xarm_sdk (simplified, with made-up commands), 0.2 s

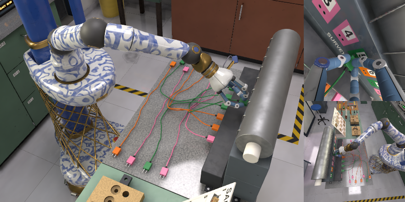R 723 349 969, 74 34 -58, 62 -67 40, 11, tips 0 -18 145, 2 1 138, -17 10 146. Base. Camera 1103 -331 1754, -55 40 -73, 64 77 -6
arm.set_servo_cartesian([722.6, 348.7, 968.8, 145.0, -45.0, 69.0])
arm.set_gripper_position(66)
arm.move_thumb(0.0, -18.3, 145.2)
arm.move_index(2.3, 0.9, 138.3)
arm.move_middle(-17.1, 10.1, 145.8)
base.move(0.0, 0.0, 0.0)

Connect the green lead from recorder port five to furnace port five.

arm.set_servo_cartesian([730.1, 351.7, 967.6, 144.8, -45.3, 69.1])
arm.set_gripper_position(0)
arm.move_thumb(0.0, -3.0, 137.7)
arm.move_index(-1.5, -0.5, 135.9)
arm.move_middle(1.7, -4.8, 134.3)
base.move(0.2, 0.1, 0.0)
